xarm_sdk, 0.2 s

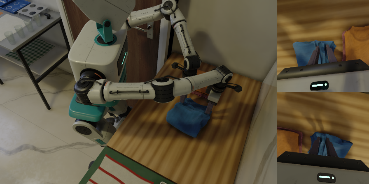R 603 -57 69, 0 0 -100, -31 -95 0, 27. L 468 -4 67, 0 0 -100, 33 94 0, 30. Base. Camera 364 -786 1013, -12 63 -77, 98 18 -1
right.set_servo_cartesian([602.5, -56.8, 68.5, -180.0, -0.2, -18.0])
right.set_gripper_position(181)
left.set_servo_cartesian([468.3, -3.7, 66.6, -180.0, -0.1, 160.6])
left.set_gripper_position(199)
base.move(0.0, 0.0, 0.0)

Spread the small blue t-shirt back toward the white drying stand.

right.set_servo_cartesian([603.1, -54.6, 55.5, -180.0, -0.2, -18.0])
left.set_servo_cartesian([471.1, -2.2, 53.6, -180.0, 0.0, 160.6])
